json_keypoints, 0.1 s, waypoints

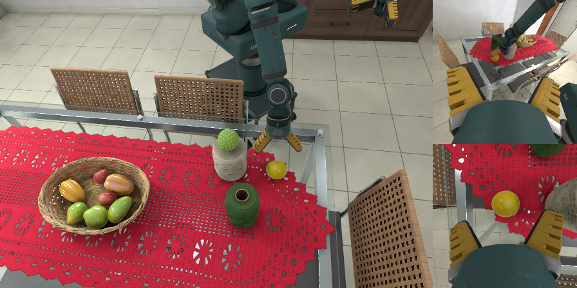R 620 -381 96, 36 -25 -90, -58 -82 0, 87. L 529 44 338, 14 -96 -24, -99 -16 4, 87. Camera 955 -771 844, -52 27 -81, 57 82 -9
{"right": {"points": [576.3, -350.6, 203.6, 650.9, -337.2, 96.2, 589.0, -424.6, 95.8]}, "left": {"points": [511.7, 158.9, 366.4, 476.0, 35.4, 339.6, 581.5, 52.0, 335.6]}}

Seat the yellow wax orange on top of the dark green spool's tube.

{"right": {"points": [587.4, -359.3, 179.8, 660.7, -344.8, 71.6, 599.7, -433.0, 71.7]}, "left": {"points": [511.8, 158.8, 366.3, 476.0, 35.2, 339.4, 581.7, 51.9, 335.4]}}
